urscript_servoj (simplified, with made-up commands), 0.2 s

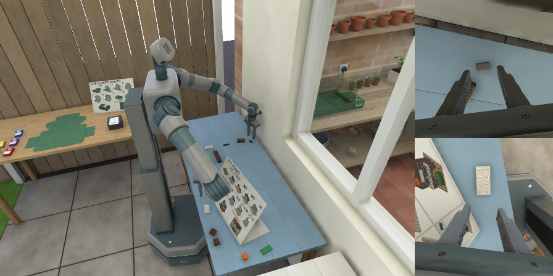R joints 51 53 -122 135 -155 71 25, 228 -258 80, -1 0 -100, -97 22 1, 50. L joints 53 38 -79 72 65 -70 67, 630 314 59, 0 0 -100, 50 -86 0, 50. Torso joints 888. Base. Camera 238 -1368 1358, 2 80 -60, 99 -7 -7
right: servoj([0.8930, 0.9216, -2.1287, 2.3648, -2.7081, 1.2470, 0.4351])
right: rq_move(155)
left: servoj([0.9173, 0.6553, -1.3789, 1.2614, 1.1354, -1.2132, 1.1630])
left: rq_move(155)
set_torso([0.888])
set_base([0.000, 0.000, 0.0000])

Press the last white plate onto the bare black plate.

right: servoj([0.8655, 1.0391, -2.1266, 2.3100, -2.7466, 1.1318, 0.1920])
left: servoj([0.9172, 0.6528, -1.3788, 1.2555, 1.1366, -1.2122, 1.1594])
set_base([0.000, 0.000, -0.0002])
